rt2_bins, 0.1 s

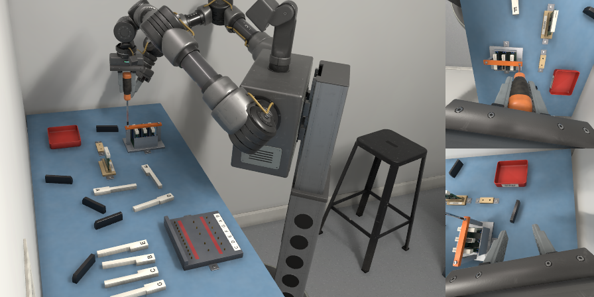R 639 -199 144, 36 46 -81, 78 -62 0, 48. L 566 -38 233, 0 0 -100, 89 45 0, 29. Base. Camera -79 1337 892, 17 -85 -50, -96 -25 9

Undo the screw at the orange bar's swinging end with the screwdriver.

0 128 128 128 128 128 128 143 128 128 128 128 128 89 255 128 128 128
